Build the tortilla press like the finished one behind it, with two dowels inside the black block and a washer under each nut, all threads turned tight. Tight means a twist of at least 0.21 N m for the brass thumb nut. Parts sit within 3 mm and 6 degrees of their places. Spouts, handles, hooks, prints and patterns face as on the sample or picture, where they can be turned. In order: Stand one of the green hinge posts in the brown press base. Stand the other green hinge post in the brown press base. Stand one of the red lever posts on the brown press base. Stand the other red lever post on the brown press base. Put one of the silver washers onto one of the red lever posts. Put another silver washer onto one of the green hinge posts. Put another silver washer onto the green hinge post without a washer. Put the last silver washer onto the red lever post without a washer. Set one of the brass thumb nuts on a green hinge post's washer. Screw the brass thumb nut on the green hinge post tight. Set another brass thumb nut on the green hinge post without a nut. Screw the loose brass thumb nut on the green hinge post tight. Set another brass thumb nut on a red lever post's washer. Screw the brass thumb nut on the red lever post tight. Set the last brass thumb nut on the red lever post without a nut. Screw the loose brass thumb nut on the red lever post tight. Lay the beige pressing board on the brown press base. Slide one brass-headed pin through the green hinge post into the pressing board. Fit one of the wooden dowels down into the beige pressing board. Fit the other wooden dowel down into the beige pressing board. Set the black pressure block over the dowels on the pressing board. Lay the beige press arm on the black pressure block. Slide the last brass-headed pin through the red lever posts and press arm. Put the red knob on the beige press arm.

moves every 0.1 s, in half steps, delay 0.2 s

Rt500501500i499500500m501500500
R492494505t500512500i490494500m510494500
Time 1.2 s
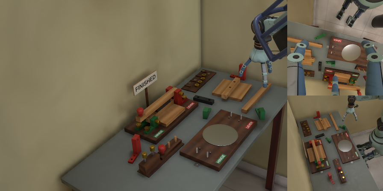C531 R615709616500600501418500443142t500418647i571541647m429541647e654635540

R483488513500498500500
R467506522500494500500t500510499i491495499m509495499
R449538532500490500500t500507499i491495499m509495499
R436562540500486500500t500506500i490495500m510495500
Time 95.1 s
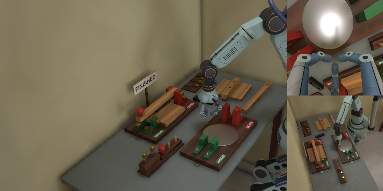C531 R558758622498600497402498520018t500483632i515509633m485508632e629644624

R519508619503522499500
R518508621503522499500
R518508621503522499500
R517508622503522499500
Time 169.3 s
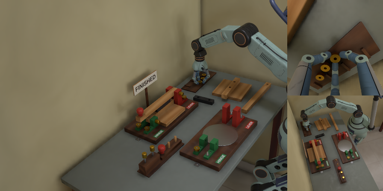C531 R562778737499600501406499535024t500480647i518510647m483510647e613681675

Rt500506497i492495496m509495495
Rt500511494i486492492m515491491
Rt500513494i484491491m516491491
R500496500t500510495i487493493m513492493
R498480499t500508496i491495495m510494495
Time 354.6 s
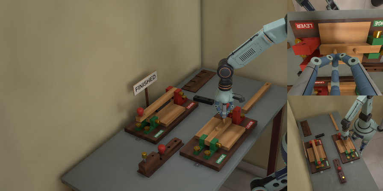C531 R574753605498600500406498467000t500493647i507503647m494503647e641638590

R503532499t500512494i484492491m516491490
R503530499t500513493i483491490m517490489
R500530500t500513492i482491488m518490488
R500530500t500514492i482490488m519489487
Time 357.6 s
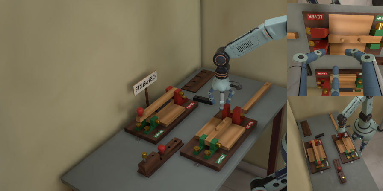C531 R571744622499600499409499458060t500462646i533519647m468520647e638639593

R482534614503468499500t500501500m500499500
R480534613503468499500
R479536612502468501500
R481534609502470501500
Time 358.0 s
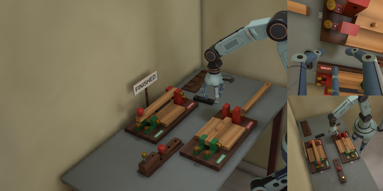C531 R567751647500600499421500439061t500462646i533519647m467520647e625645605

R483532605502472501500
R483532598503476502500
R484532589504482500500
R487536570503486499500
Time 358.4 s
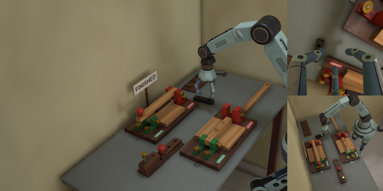C531 R562758671500600499436499423060t500462646i533519647m467519647e616655620

R490544546502490501500
R496548526
R498544511
R499532502
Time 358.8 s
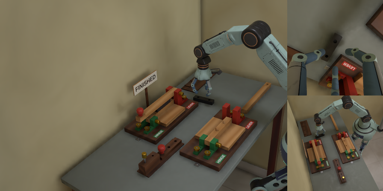C531 R560767684500600500444500417060t500462646i533519647m467519647e611663629

R500516500
R500504500
hold
hold
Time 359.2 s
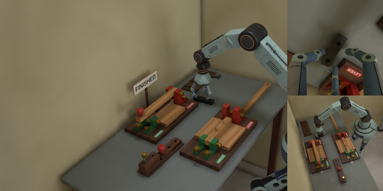C531 R559772685499600501444500417060t500462646i533519647m467519647e610665630

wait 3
R500512500
R500524500498500499500
R500528500
R500526500
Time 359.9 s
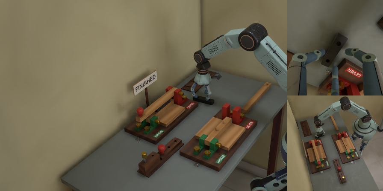C531 R560774685500600501444500417060t500462646i533519647m467519647e609666631

R500520500
R500516500
R500510500
hold
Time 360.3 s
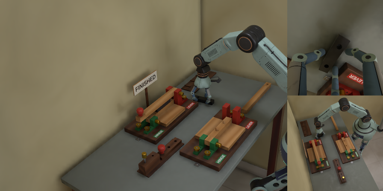C531 R559779685500600500444500417060t500462646i533519647m467519647e607668632

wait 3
Rt500504500i496498500m504497500
hold
Rt500504500i496497500m504497500
Rt500504500i496497500m504498500
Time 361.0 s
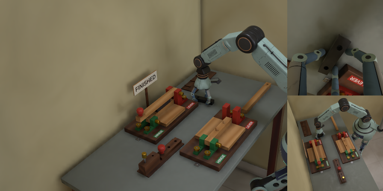C531 R559780685500600500444500417056t500464646i532518647m469518647e607669632

Rt500504500i496498500m504498500
Rt500504500i496498500m504498500
Rt500504500i496498500m504498500
Rt500504500i496498500m504498500
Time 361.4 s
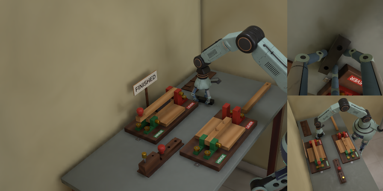C531 R559780685500600500444500417046t500469646i527516646m473515647e607669632

Rt500499500i496497500m504497500
Ri501500500m504497500
Rt500506498i494496497m506496497
Rt500520493i480488490m519488490
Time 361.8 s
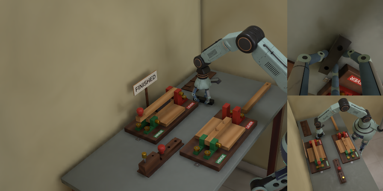C531 R559780685500600500444500417040t500470647i523514647m477514647e607669632

Rt500530486i468481479m530482479
Rt500533482i470479477m530479477
R500496500t500535481i480479484m520479483
R500476500i488479488m512479488
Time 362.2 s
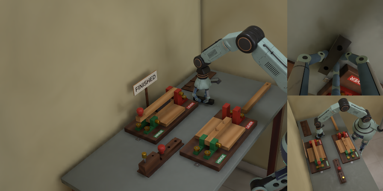C531 R559780685500600500444500417021t500472646i507512640m493512640e607669632

R499452497t500533482i489478488m512478488
R501428491i490477487m511477487
R503412481500496500500
R506408454500486500500t500533483i481481482m519481482
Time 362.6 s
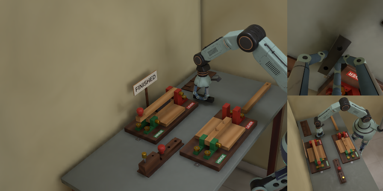C531 R559773684500600500444500417020t500472646i506512640m494512641e610664629

R510416425500472500500
R510440402501458498500
R513460387501448498500
R513474383501440498500
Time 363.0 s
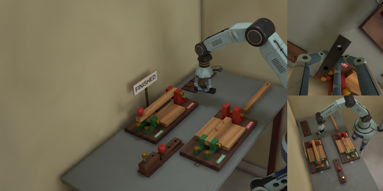C531 R561754672499600501457500410020t500472646i505512640m495512641e618652615

R514478381501434498500
R514480381500430500500
R514480381500428500500
R514478381500428500500
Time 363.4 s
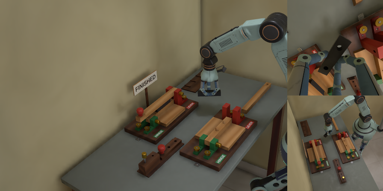C531 R564748646499600503503503400020t500472646i505512640m495512641e629643600

R512478380500430500500
R513480383498438499500
R513482387498444499500
R511494400500456500500
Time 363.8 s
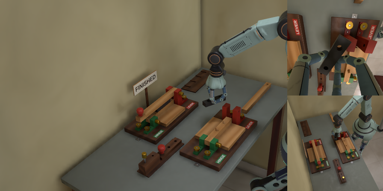C531 R568743620497600504553504416020t500472646i505512640m495512641e641638590

R510510414499468502500
R504532441497482501500
R502550468498490499500
R501550487
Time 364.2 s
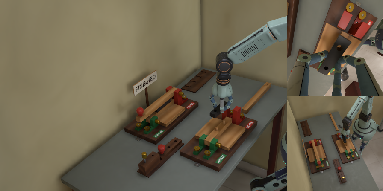C531 R571744599496600503576505435020t500472646i505512640m495512641e646637589

R500540496
R500524500
R499510502
hold
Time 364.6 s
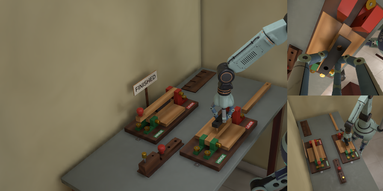C531 R571753597497600503578504437020t500472646i505512640m495512641e641638589

R500500500
hold
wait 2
R500502500501500503500
R500504500501500506500
